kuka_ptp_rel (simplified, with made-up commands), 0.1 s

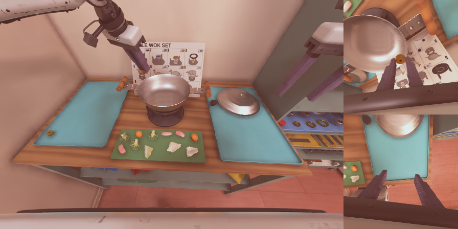R joints 117 67 -93 98 -76 110 -131, 419 -380 268, 0 0 -100, -27 -96 0, 74. L joints 114 31 -104 79 -76 68 15, 617 120 248, 36 -22 -91, 53 85 0, 25. Torso joints 379. Base. Head 0 50. Camera 147 0 494, 64 0 -77, 0 -100 0

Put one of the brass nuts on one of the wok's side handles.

L: PTP_REL {A1 0.30, A2 -3.00, A3 0.19, A4 0.81, A5 -0.60, A6 -0.39, A7 3.97}
L: GRIP(1.0)
